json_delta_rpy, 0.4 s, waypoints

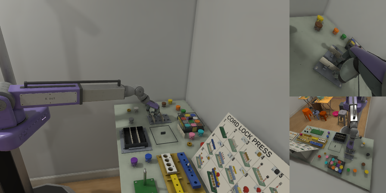R 735 439 838, 0 0 -100, 94 34 0, 14, tips 15 33 122, 23 62 123, 7 62 123, -9 32 78, -18 32 70. Base. Camera 823 -731 1539, -11 90 -43, 99 13 1

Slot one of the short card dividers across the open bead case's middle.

{"arm": {"position": {"x": -0.3, "y": 0.6, "z": -0.4}, "grip": 0.03, "thumb": {"thumb_x": 0.1, "thumb_y": 7.3, "thumb_z": 0.1}, "index": {"index_x": 0.0, "index_y": -3.0, "index_z": -1.0}, "middle": {"middle_x": 0.0, "middle_y": -6.9, "middle_z": 0.0}, "ring": {"ring_x": -0.3, "ring_y": -0.3, "ring_z": -1.0}, "little": {"little_x": 0.4, "little_y": 0.2, "little_z": 0.3}}}
